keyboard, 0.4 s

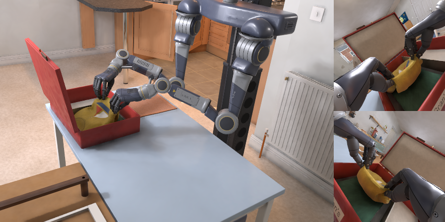R -253 657 1315, -14 88 -45, -43 -46 -78, 1, tips 14 37 125, 22 52 126, 3 54 127, -13 47 121, -28 49 109. L -183 657 1213, -49 87 6, 86 48 16, 0, tips 14 -37 125, 22 -51 126, 6 -52 127, -13 -47 122, -28 -49 109. Base. Camera 776, 3 48 88, 100 -6 0

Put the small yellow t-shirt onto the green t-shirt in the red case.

R> d10 f17 w8 i7 q2 l1 x1 L> d11 f16 w7 k3 e3 l7
